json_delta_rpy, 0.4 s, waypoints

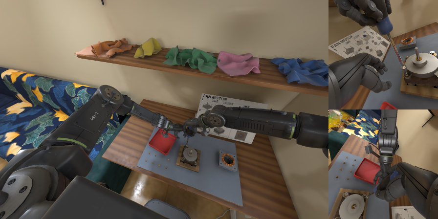R 475 9 247, -13 -3 -99, 40 91 -8, 20, tips 12 22 104, 20 52 105, 5 56 105, -8 36 46, -18 35 43. L 518 44 125, -7 -32 -94, -59 78 -22, 26, tips 12 -20 104, 20 -59 106, 5 -58 105, -8 -34 55, -18 -33 50. Base. Camera 131 26 752, 66 23 -71, 33 -94 0

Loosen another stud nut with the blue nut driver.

{"right": {"position": {"x": 2.4, "y": 4.1, "z": 2.1}, "rotation": {"roll": 1.2, "pitch": 0.0, "yaw": -47.8}, "grip": 0.06, "thumb": {"thumb_x": -0.2, "thumb_y": 9.2, "thumb_z": -2.2}, "index": {"index_x": -0.5, "index_y": -0.3, "index_z": -0.4}, "middle": {"middle_x": 0.2, "middle_y": -6.5, "middle_z": -2.1}, "ring": {"ring_x": -0.4, "ring_y": -0.6, "ring_z": 0.5}, "little": {"little_x": 0.3, "little_y": 0.0, "little_z": 0.1}}, "left": {"position": {"x": 0.3, "y": 0.4, "z": 0.3}, "thumb": {"thumb_x": 0.1, "thumb_y": 0.1, "thumb_z": 0.0}, "index": {"index_x": 0.1, "index_y": -0.2, "index_z": -0.8}, "middle": {"middle_x": 0.0, "middle_y": -0.2, "middle_z": -0.2}, "ring": {"ring_x": 0.0, "ring_y": 0.0, "ring_z": 0.1}, "little": {"little_x": 0.5, "little_y": 0.3, "little_z": -0.8}}}
